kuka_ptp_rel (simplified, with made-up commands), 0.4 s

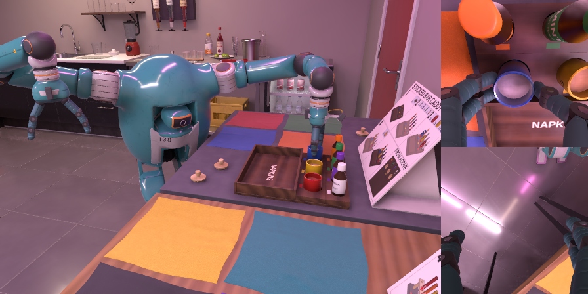R joints 127 119 -74 128 118 -103 -50, 328 -380 192, 0 0 -100, 0 100 0, 126, tips 0 -75 146, 12 74 147, -12 74 147. L joints 96 92 -64 99 -81 89 -11, 506 387 67, 0 0 -100, 73 -68 0, 42, tips 0 30 145, 12 -29 146, -12 -29 147. Torso joints 376. Base. Camera 1298 -259 485, -86 33 -38, 37 93 -2

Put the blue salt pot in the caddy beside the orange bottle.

L: PTP_REL {A1 -0.99, A2 -0.22, A3 -0.28, A4 0.18, A5 -0.54, A6 -1.18, A7 0.09}
L: GRIP(27.3)
